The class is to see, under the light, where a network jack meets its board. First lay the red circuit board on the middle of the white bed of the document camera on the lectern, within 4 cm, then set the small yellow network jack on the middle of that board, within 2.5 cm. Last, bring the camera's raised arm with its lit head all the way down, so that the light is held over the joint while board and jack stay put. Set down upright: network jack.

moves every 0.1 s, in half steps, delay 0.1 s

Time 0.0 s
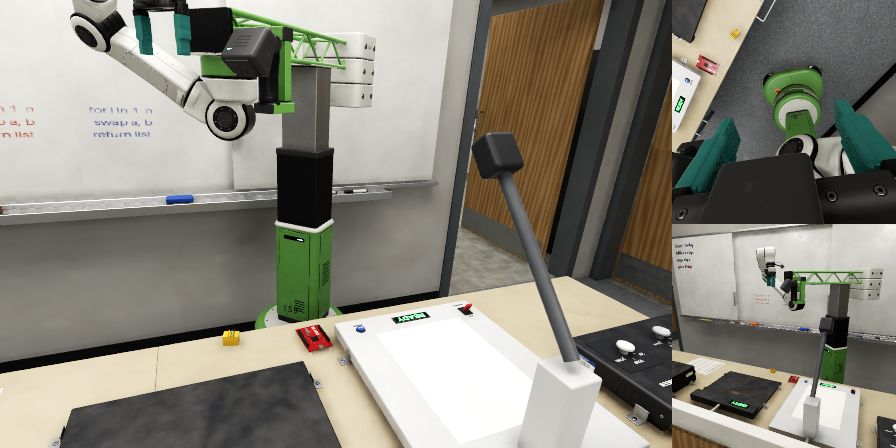C519 R408489474500600500409500542094e352471519

hold
R504510493500498500500
R512526481499496501476
R522546465496492502500
R531566453496490502500e498512459
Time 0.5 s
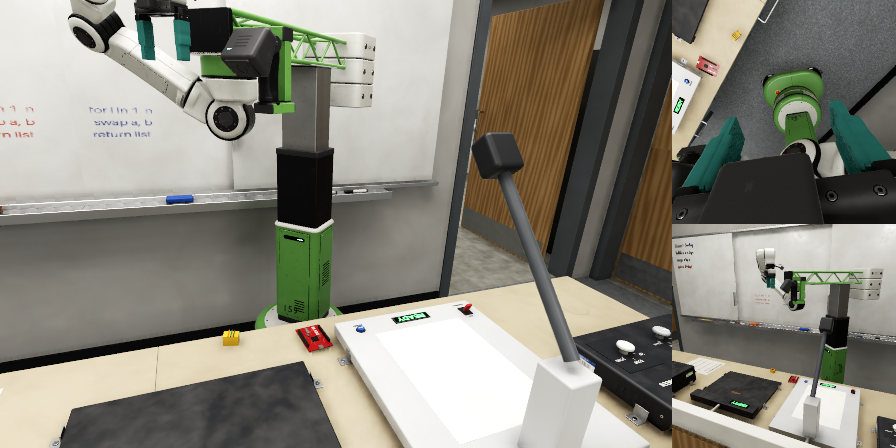C519 R410492471499600499408500540080e352472517

R535578445496488502500e500512450
R537582441493486502500e501516443
R538582440492484500500e501520438
R538582442493484502500e504528429
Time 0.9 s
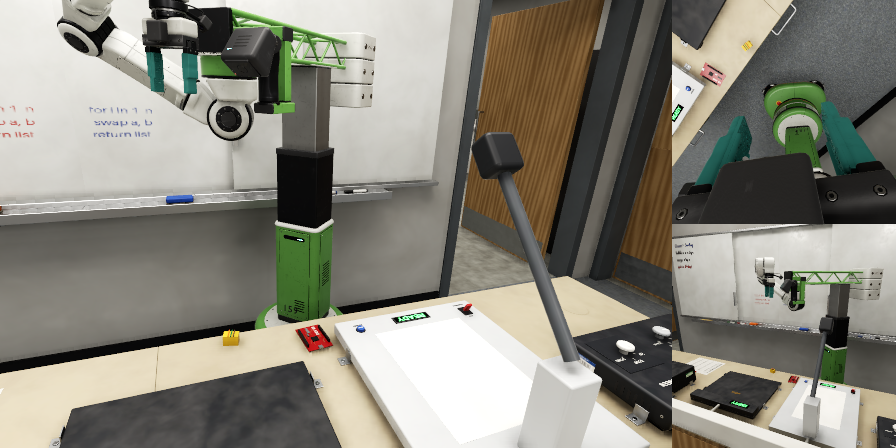C519 R418511458498600495404500529070e352476503

R540584444493484502500e503550409
R541586445492484500500e506554412
R542586447492482500500
R545586452490482502500
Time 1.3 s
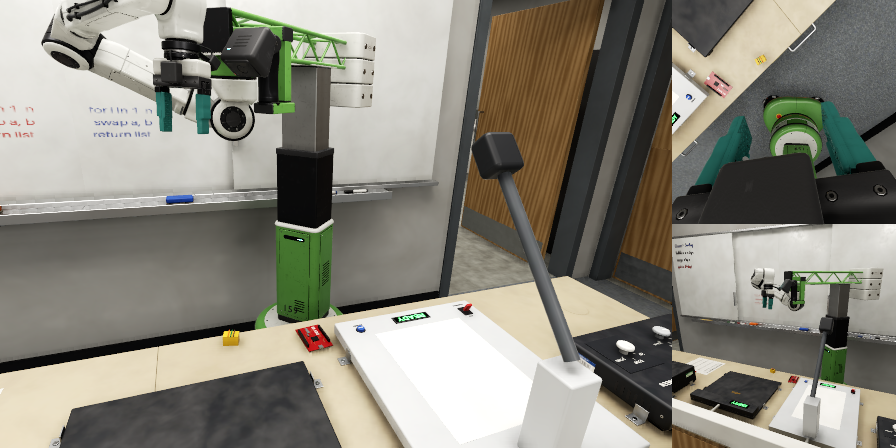C519 R426527448498600490402500519070e353483489

R547588456492482500500
R547588462492482500500
R550590468490482499500
R553590473490482499500
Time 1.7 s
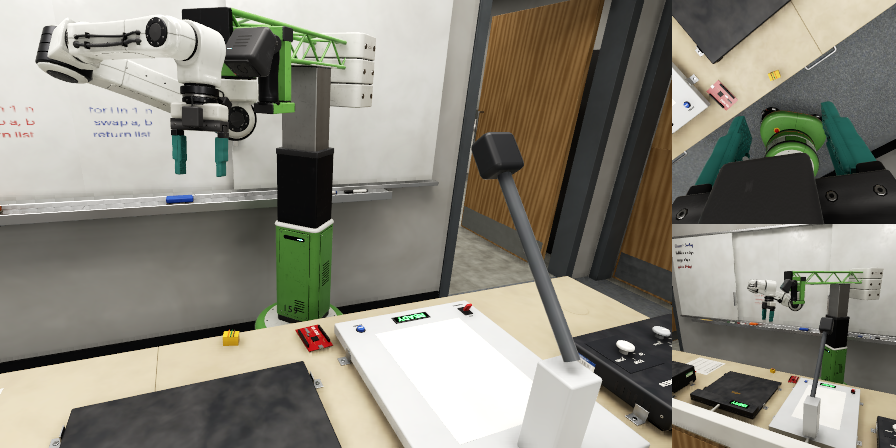C519 R437549438499599483400500504070e359493471

R553590482492482500500
R555590489492482500500
R558590497491482497500
R560588507491482497500e545538446
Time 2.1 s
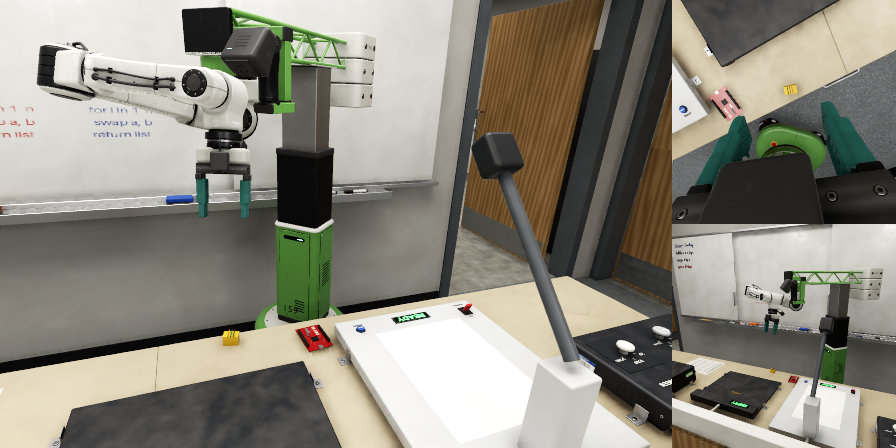C519 R449569435502597478400500491070e366502458

R561586517491482497500e552528448
R560584527491482497500
R560580535493484499500
R561576544493484499500
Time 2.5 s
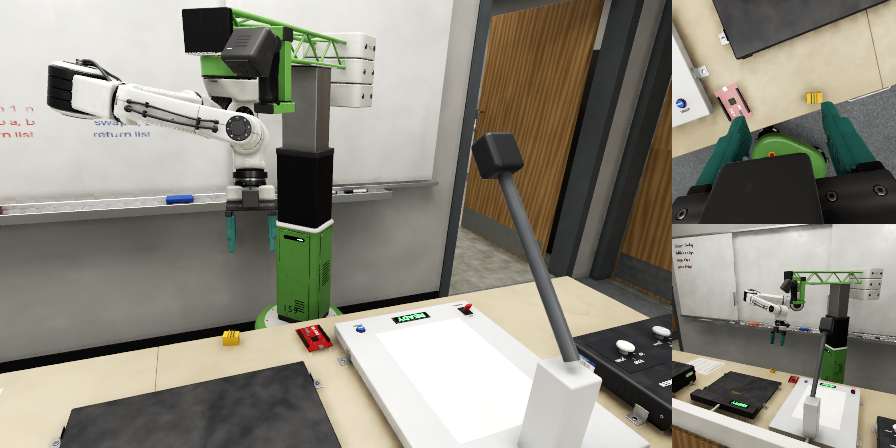C519 R462587440506596473402500478070e379510447

R561576547491484497500
R559576545493484496500
R558578544494484497500
R558580541494484497500e577580474
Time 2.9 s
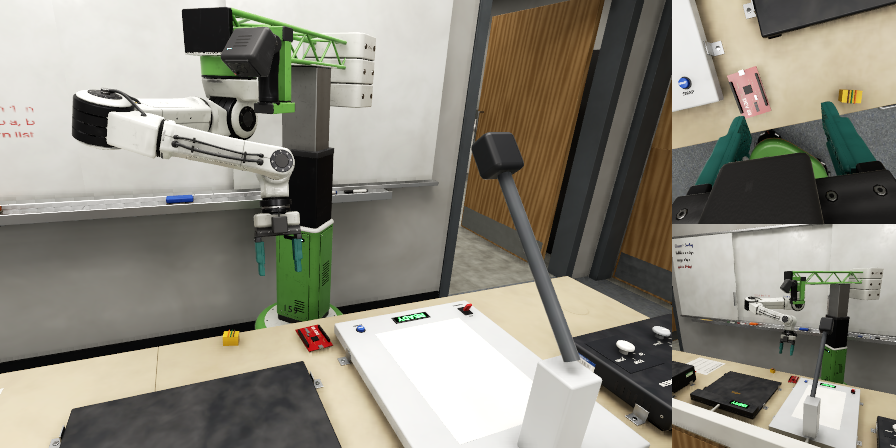C519 R473602448511594469405500468070e391519439

R556582537494486497500
R552584533494488497500
R539574520496490499500
R523558505
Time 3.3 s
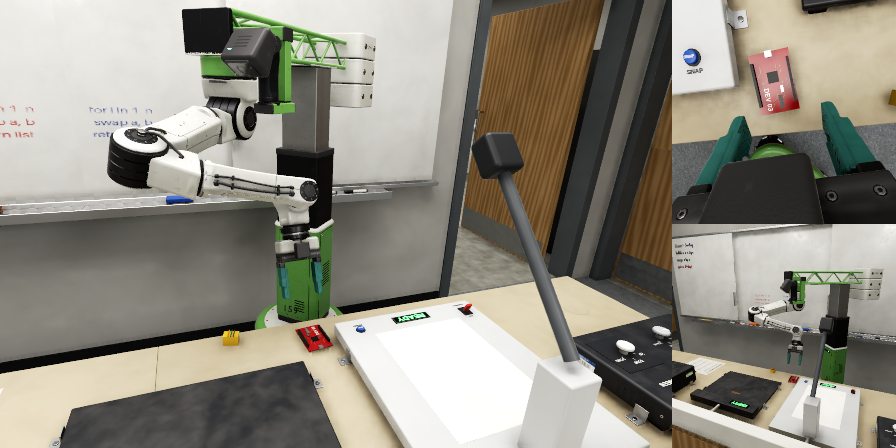C519 R485620455515593466409500459070e407536435

R508534497
hold
R500502500
hold
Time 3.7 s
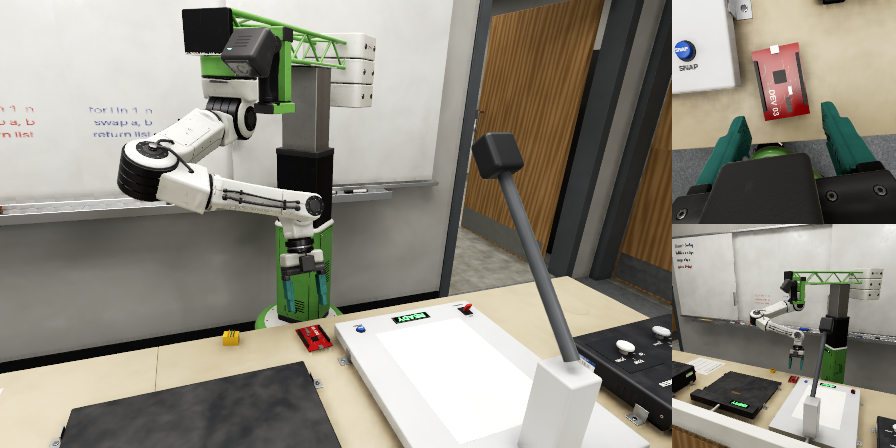C519 R487626455516593466410500457070e411542435

hold
R501510496
R505530491
R508548486
R509558481
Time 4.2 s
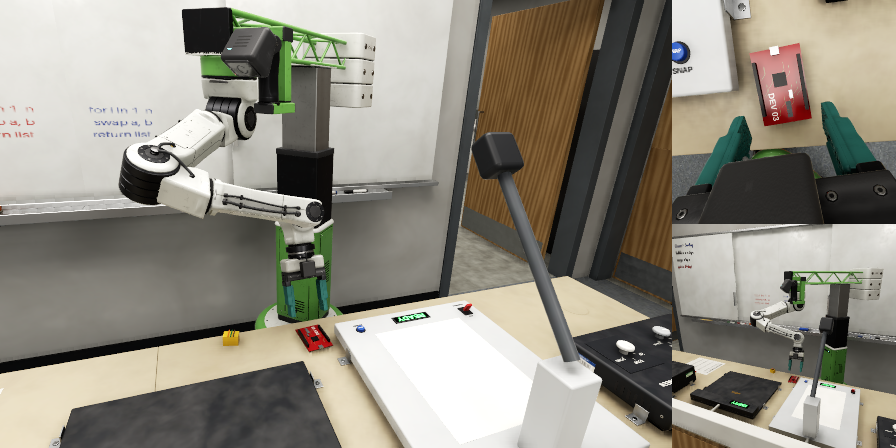C519 R488632453516593466409500458070e412545435

R509552481
R507536487
R506518494
R501506499e497508503
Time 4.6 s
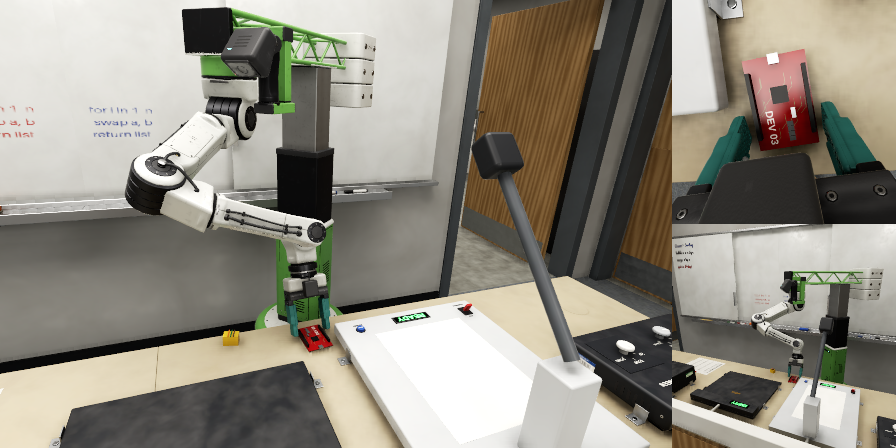C519 R489640450516593466409500457070e414549436

Re494506503
R499498499500500500494
R500500500
hold
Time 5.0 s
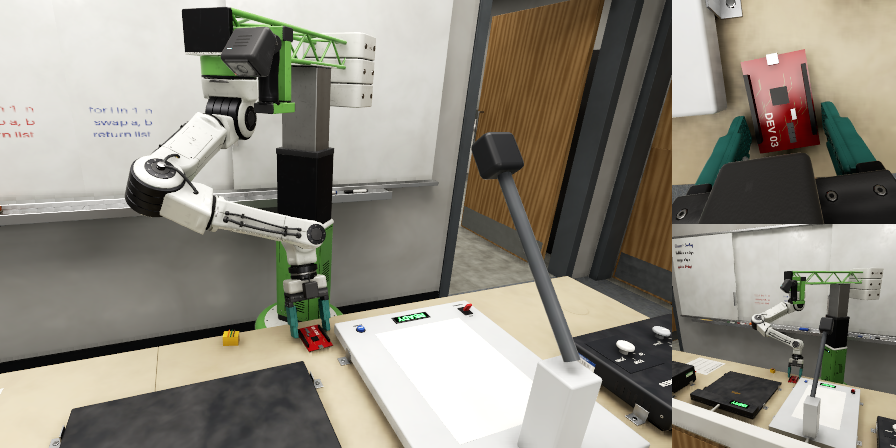C519 R489641450516593466410500457070e413550436

hold
hold
R500498500500498500494
hold
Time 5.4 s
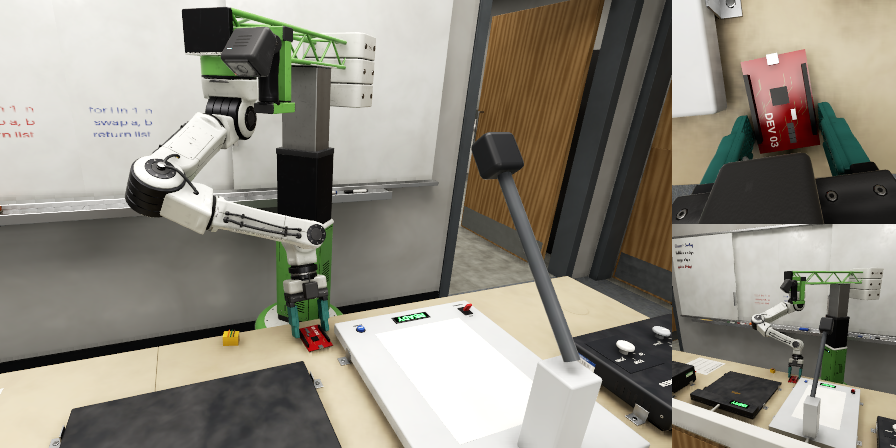C519 R489641450516593466410500457060e413550436

R500500500500500500494
hold
hold
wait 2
R497478500
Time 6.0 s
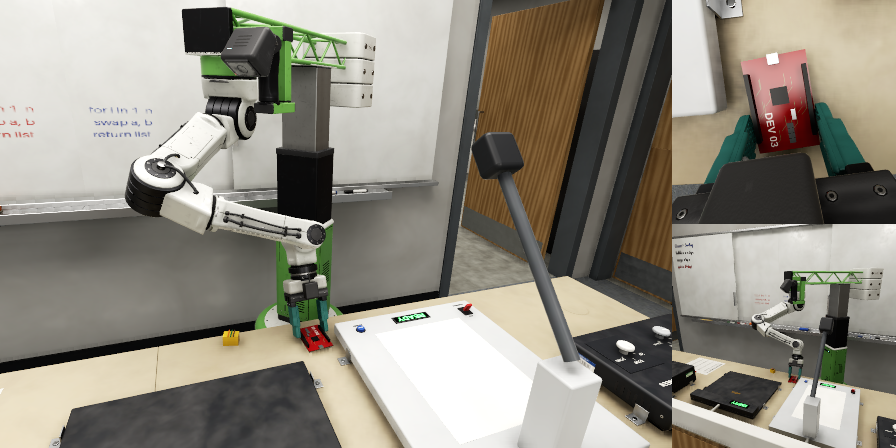C519 R489641450516593466410500457059e413550436

R496452499
R498426493
R510410487
R536412476
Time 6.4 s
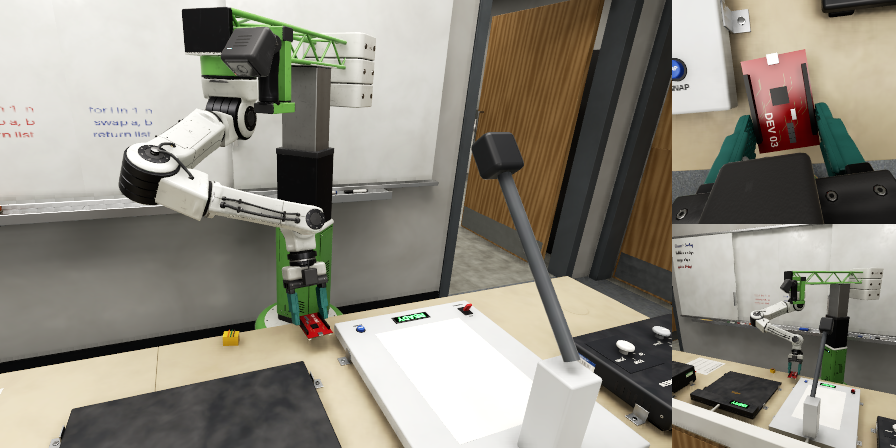C519 R489626449516593466410500457059e412540434

R563428469e542462488
R585456465e562486490
R595478464
R601490463
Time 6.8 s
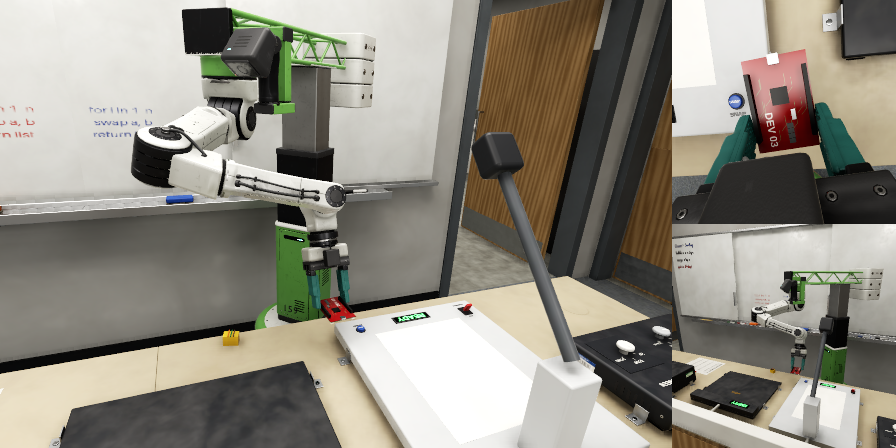C519 R503616442516593467410500457059e419535432

R602496462499498499500
R604500463
R601500463
R601504463
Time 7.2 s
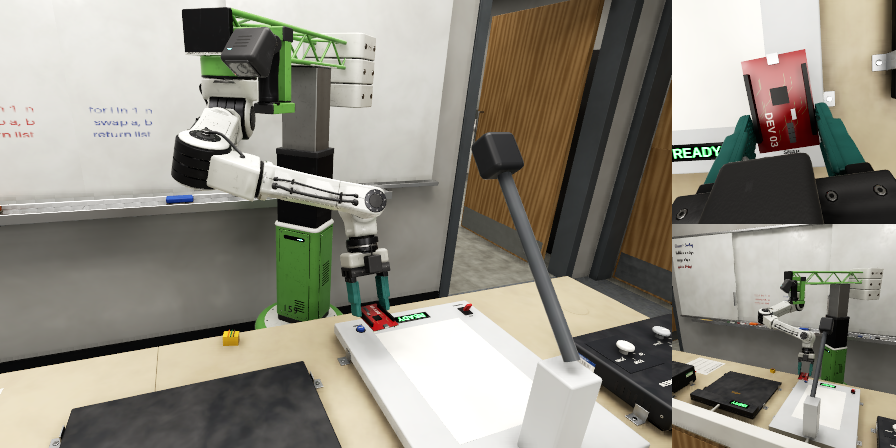C519 R528616433516593467410500456059e442536433

R602506462
R599514462e583524526
R598522464
R594532462
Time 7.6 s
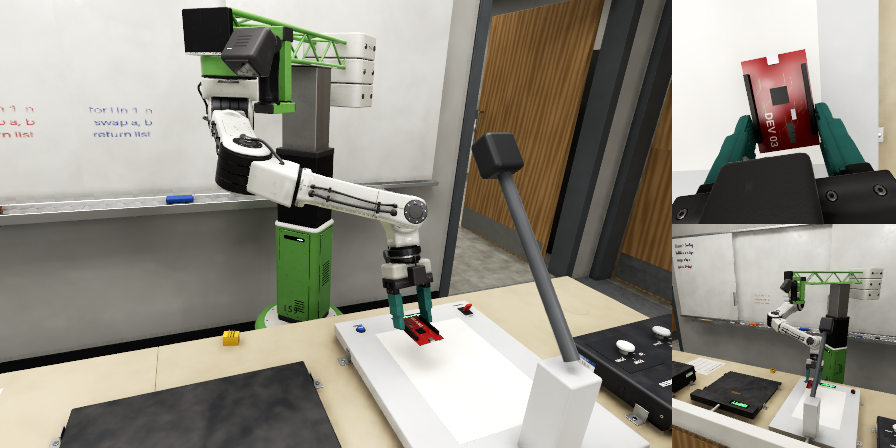C519 R549619425516593467410500456059e461540438

R588536465499498499500
R566532471
R543526480
R521514490
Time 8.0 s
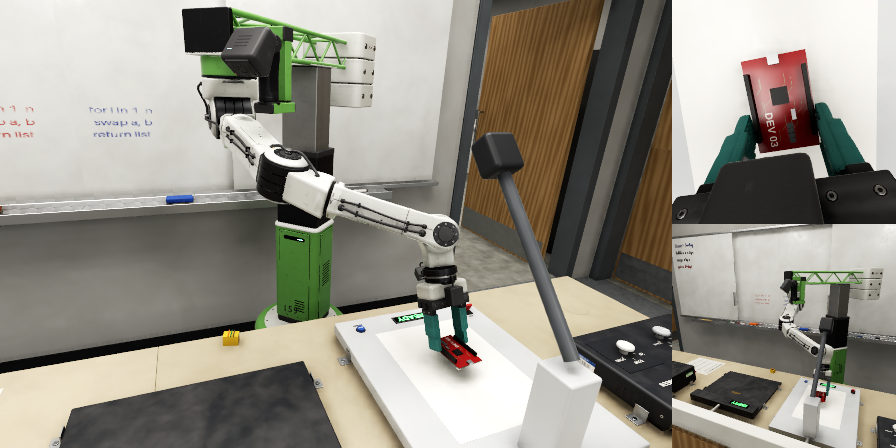C519 R564625419517593467410500456059e476545447

hold
hold
hold
R500514500
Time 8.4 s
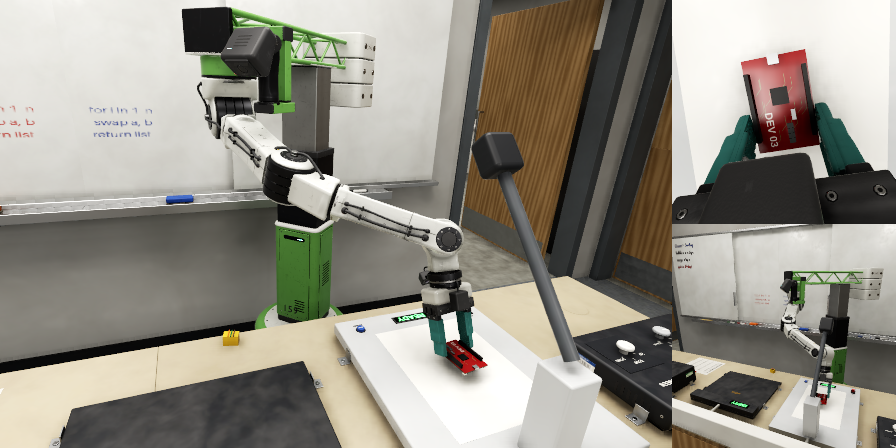C519 R564626419517593466410500456059e477546447

R500526500
R500530500
R500522500500500500516
R500512500
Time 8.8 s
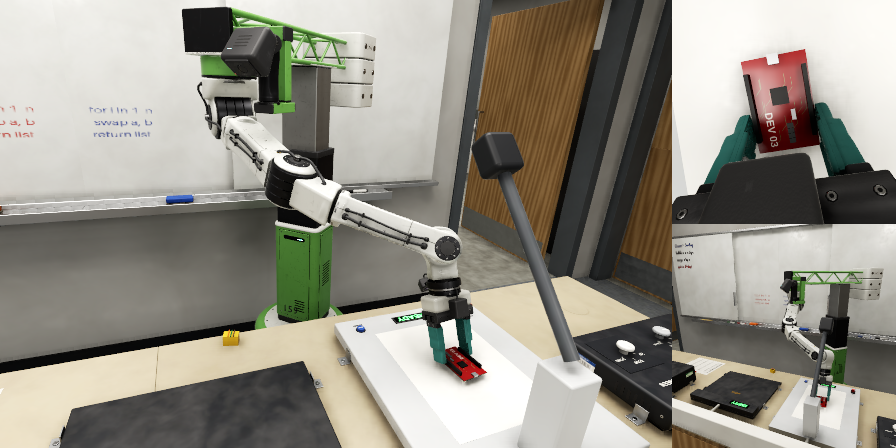C519 R565631419517593467410500456059e478548449

hold
hold
hold
hold
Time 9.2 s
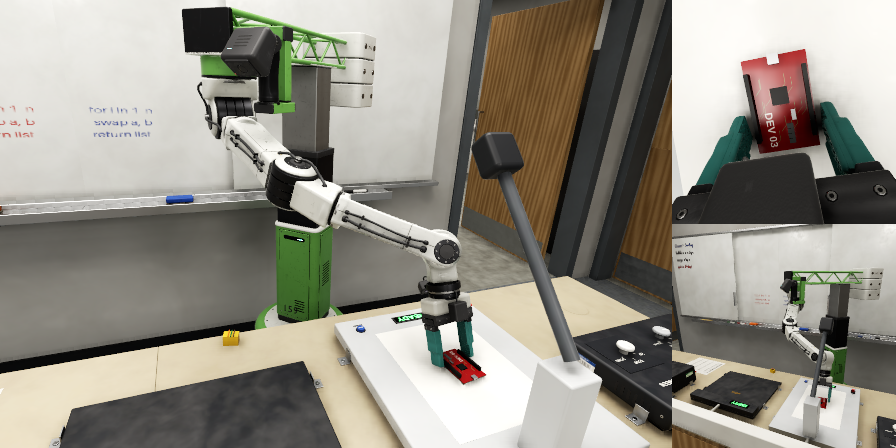C519 R565632419517593467410500456075e478549449

hold
hold
R493478502
R483454503500500500494
R459436508500504500500
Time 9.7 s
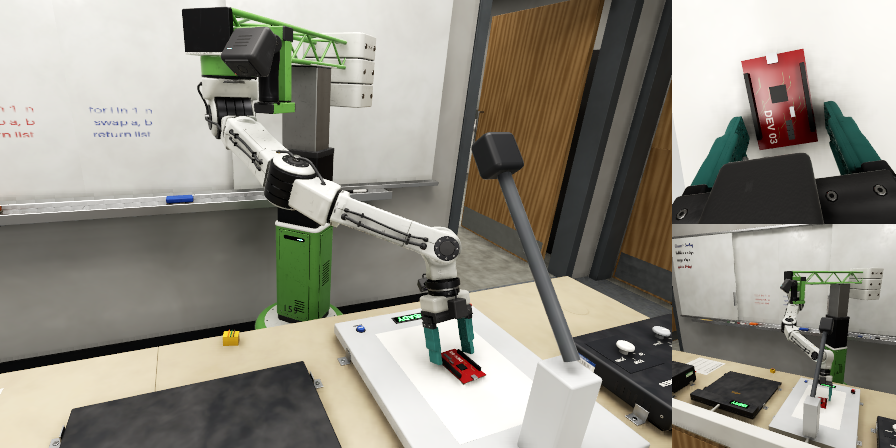C519 R564629419517593466410500456075e477548448

R433434516500506500500
R409448518500508500500e407468450
R394470521501508501494
R389488524501510501500
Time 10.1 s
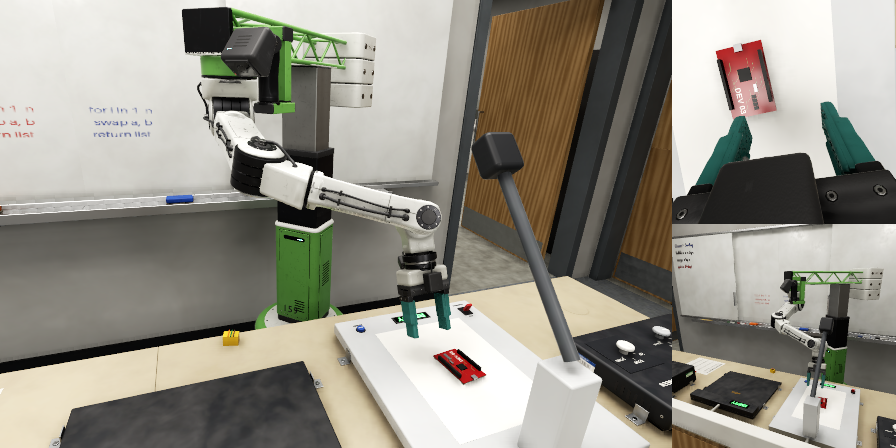C519 R548617422516592465409501460064e463540439

R386496524501510501494
R386500524501510501500
R386500524501512501497
R386500524501512501500e406494491
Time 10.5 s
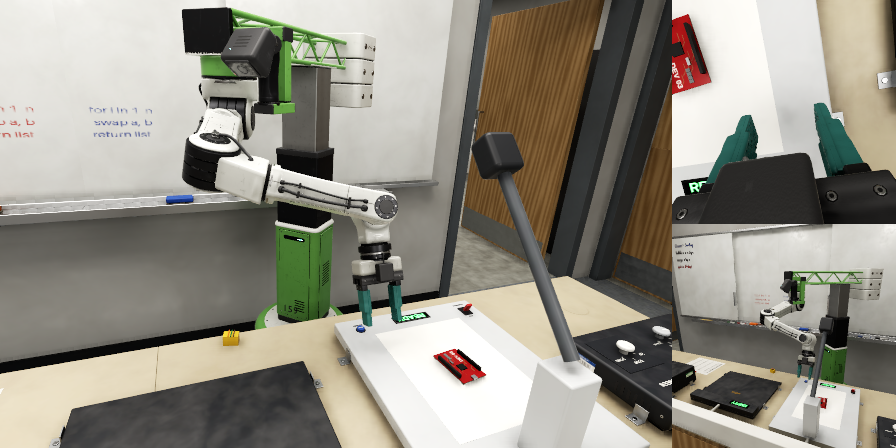C519 R522616428513593464406501467054e437536432

R387500523501512501500e407496497
R387502523500512503500e408496501
R386500524500512503500
R387500526500510500500
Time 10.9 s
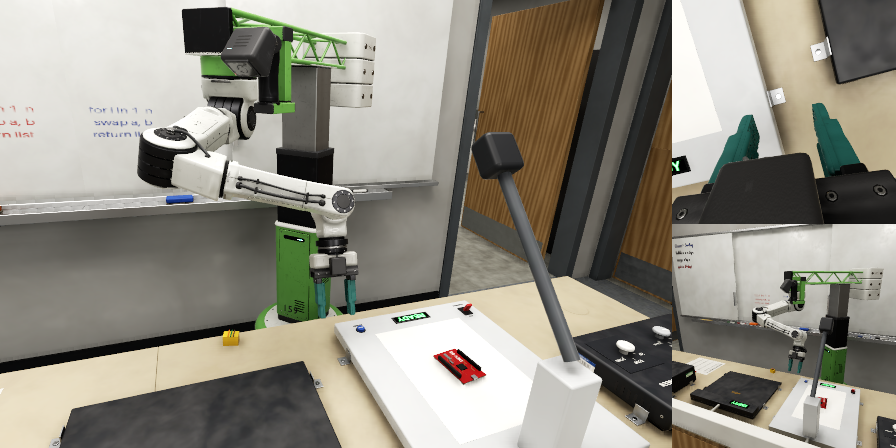C519 R501616432510593464403500474054e422535432

R389500524500510500500
R387502523501512501500
R387504523501512501500
R389510524500510500500e402496539
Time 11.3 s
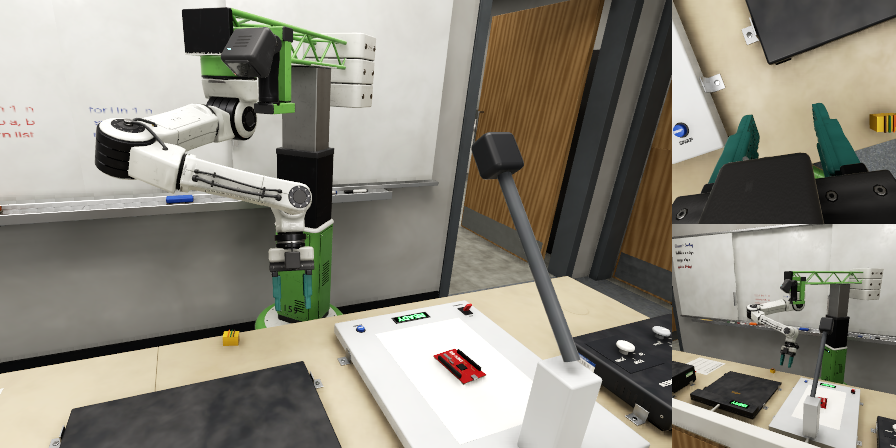C519 R473616438507593463401500483054e396531437

R392516524500510500500
R393524523501508501500
R400528521501508501500
R423526518500506500500
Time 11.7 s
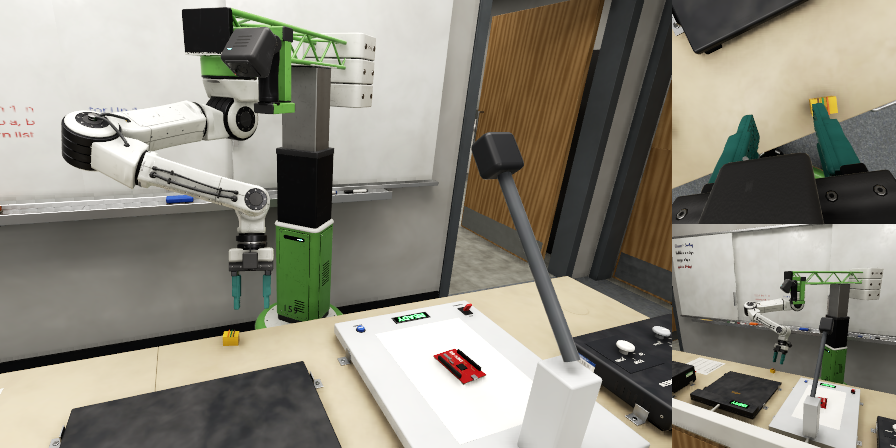C519 R453620443505593463401500488054e380530445

R447522513
R472512506
hold
hold
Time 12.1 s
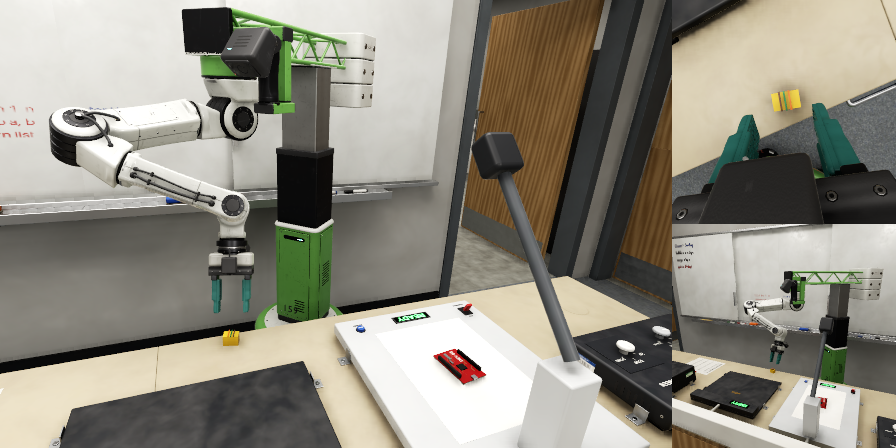C519 R444624445504593463400501490054e370530452

hold
R500520492
R501540484
R501554479
R504556479
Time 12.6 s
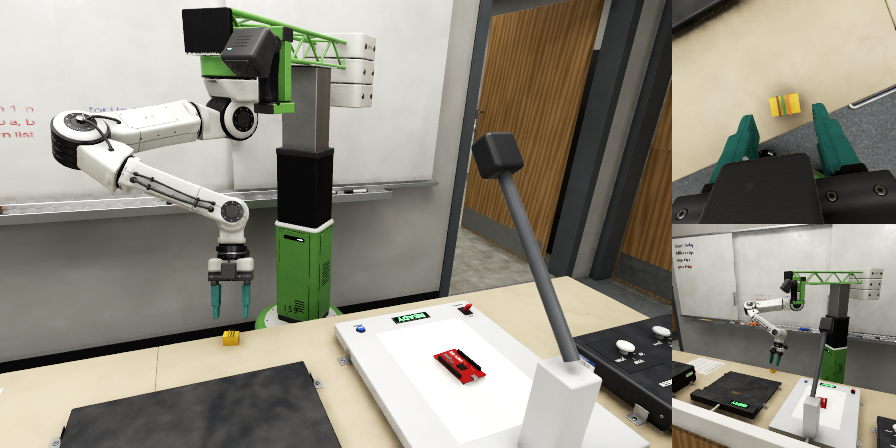C519 R444628443504593463400500490054e371532452

R504544482
R503530489
R500514494
hold
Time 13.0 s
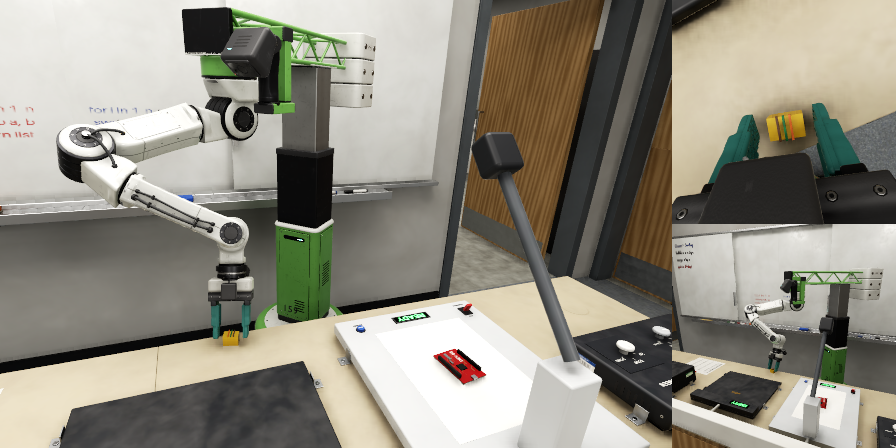C519 R444639439504593463400500490054e373539451

hold
R500498500500500500494
hold
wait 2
R499500501500500500494
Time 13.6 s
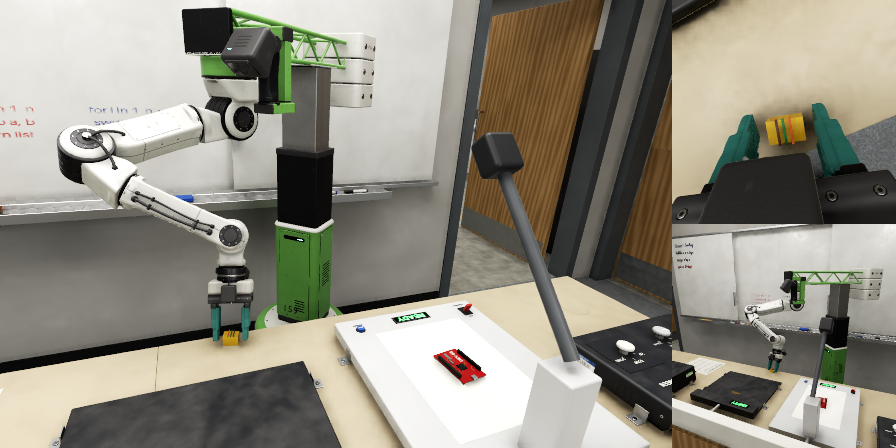C519 R444639439504593463400500490049e373539451

hold
R501500501500500500494
hold
R500498500500500500494
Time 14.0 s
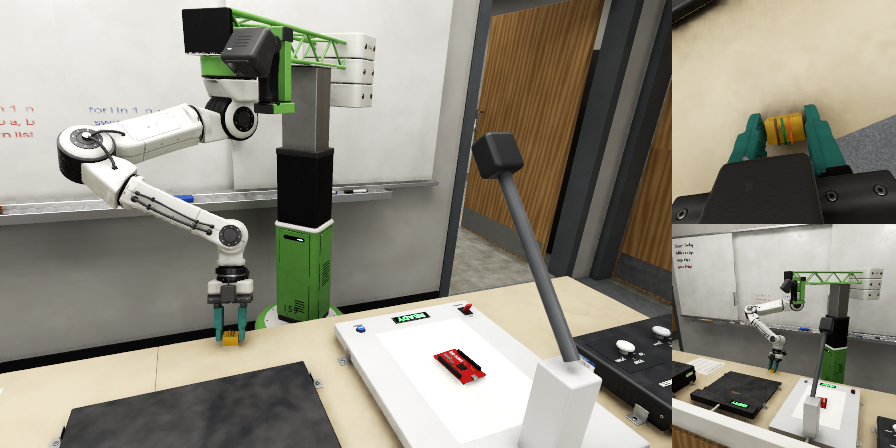C519 R444639439504593463400500490037e373539451

hold
R500498500500500500494
hold
hold
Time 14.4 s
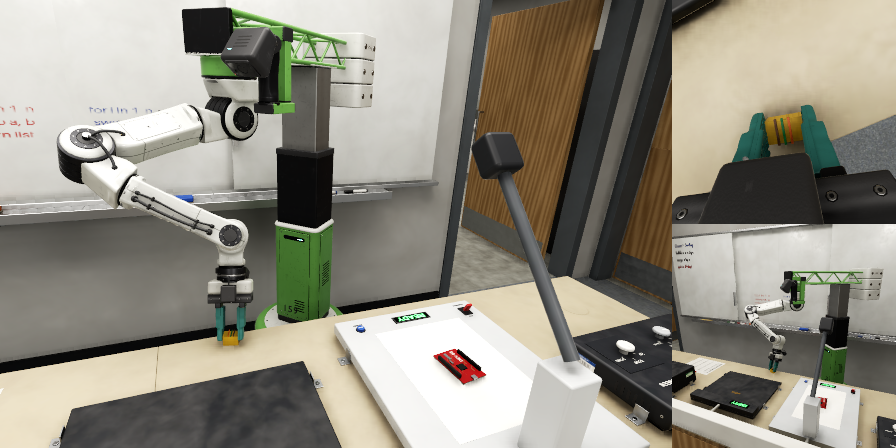C519 R444639439504593463400500490033e373539451

R500500500
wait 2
R503478500
R508452500e500474497
R523426497500498500500e505454489
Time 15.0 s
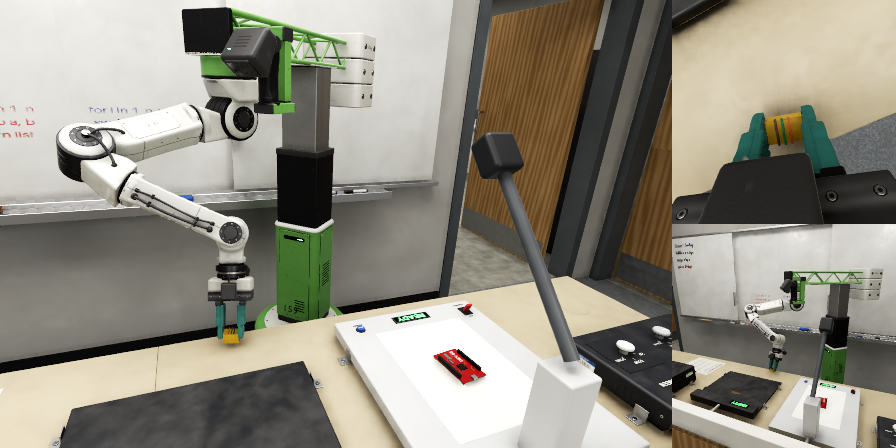C519 R445635439504593463400500490033e373537451

R537410491500496500500e518444481
R560414486500494500500
R580432482500492500500
R597458479500490500500
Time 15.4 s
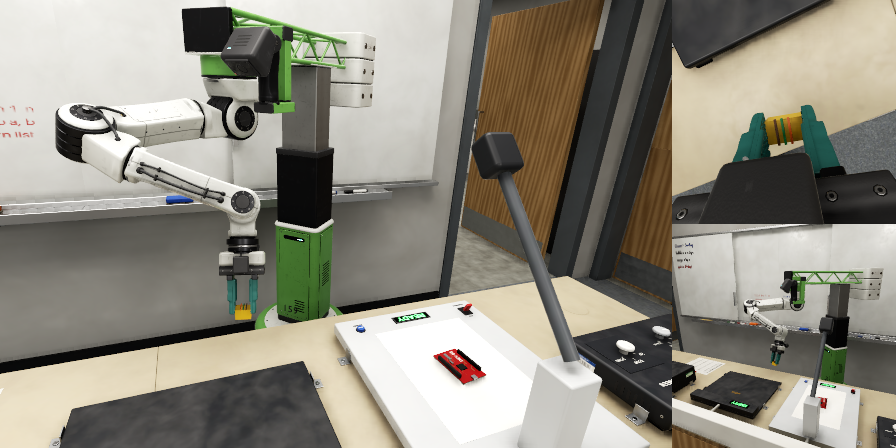C519 R454618437505593463401500487033e377527447

R607476477500490500500
R610490477500492500500
R610496477500490500500
R610500477499490499500
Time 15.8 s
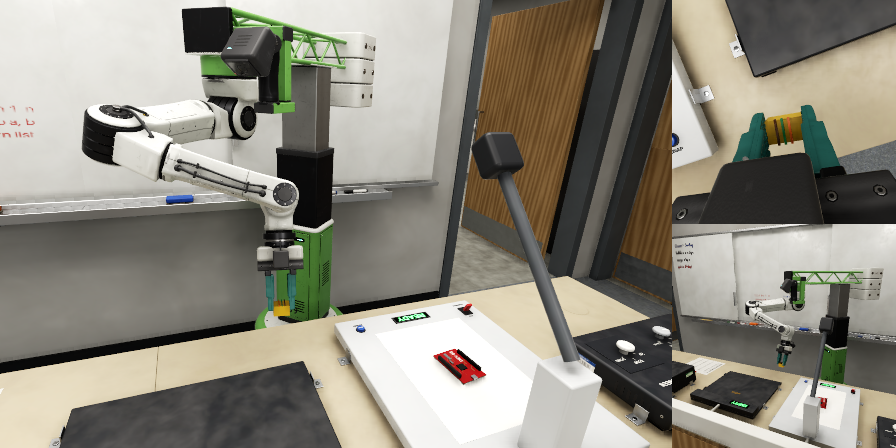C519 R477614432507593464402500480033e396526437

R611500476499490499500
R611498476500490500500e594518485
R610498477500488500500
R608500479499490499500
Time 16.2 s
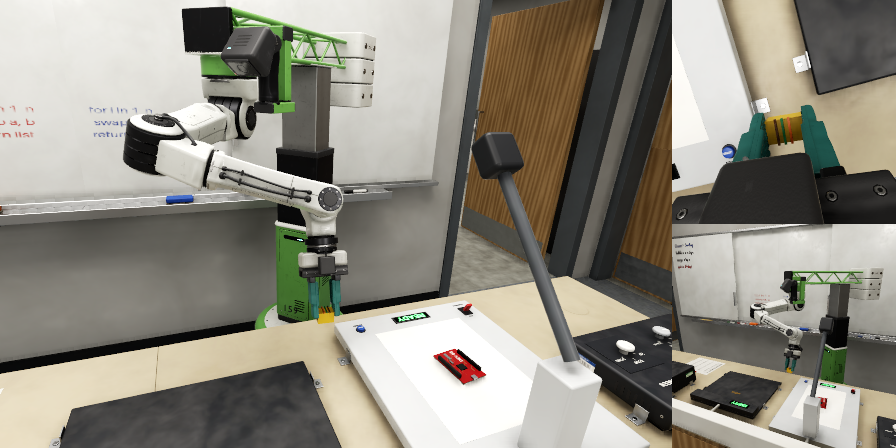C519 R501614426510593464404500473033e417529432

R610498477499490499500
R611498476500490500500
R610500477500490500500
R610502477499490499500
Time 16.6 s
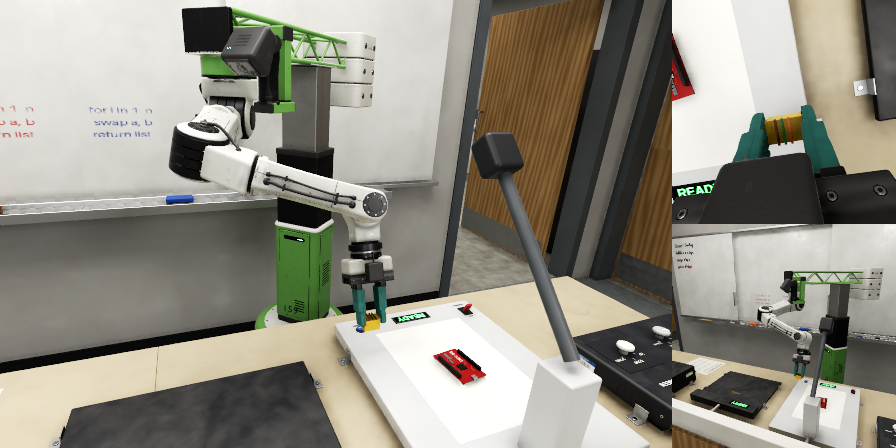C519 R524614421512593465406499466033e437532432

R610504477499490499500
R608508476499490499500
R608516476499490499500
R604524478499492499500
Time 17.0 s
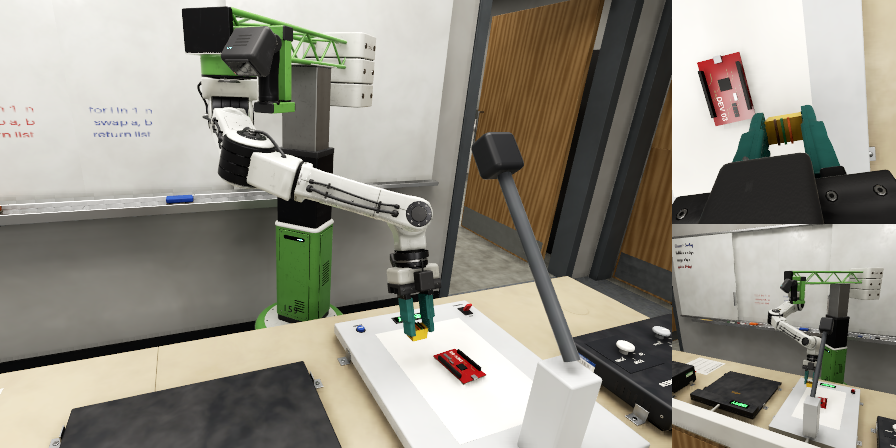C519 R551616416515593466409499458033e463536439

R600528479499492499500
R577526482
R551522487
R524512492
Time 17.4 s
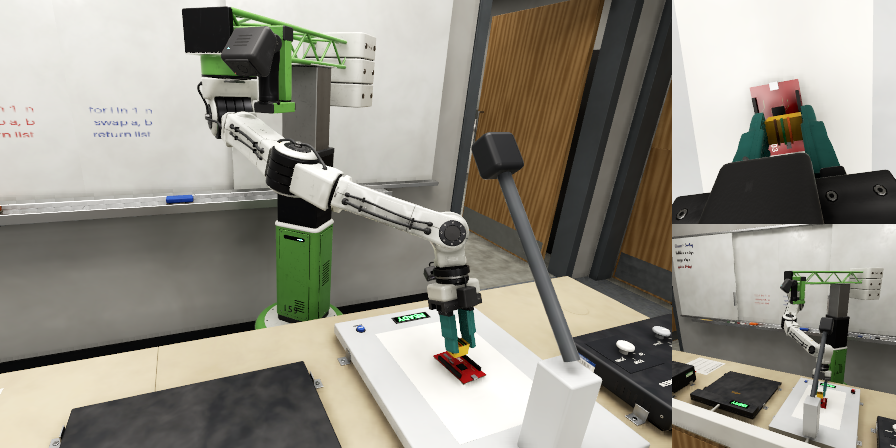C519 R567621412516593467411500455033e481542449

hold
hold
hold
hold
